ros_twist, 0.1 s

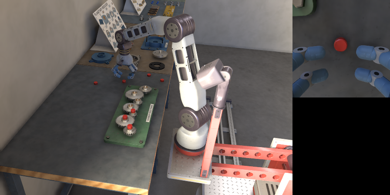R 736 -272 27, 0 0 -100, 100 -3 0, 40, tips 19 -28 131, 18 28 131, -18 28 131, -18 -28 131. Base. Camera 403 1109 826, 12 -82 -55, -99 -17 3

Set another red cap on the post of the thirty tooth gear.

twist: {linear: {x: -0.001, y: 0.001, z: -0.099}, angular: {x: 0.00, y: 0.00, z: 0.00}}
gripper: {position: 0.033}
thumb: {thumb_x: 0.000, thumb_y: 0.030, thumb_z: 0.000}
index: {index_x: 0.000, index_y: -0.030, index_z: 0.000}
middle: {middle_x: 0.000, middle_y: -0.030, middle_z: 0.000}
ring: {ring_x: 0.000, ring_y: 0.030, ring_z: 0.000}
cmd_vel: {linear: {x: 0.000, y: 0.000}, angular: {z: 0.00}}
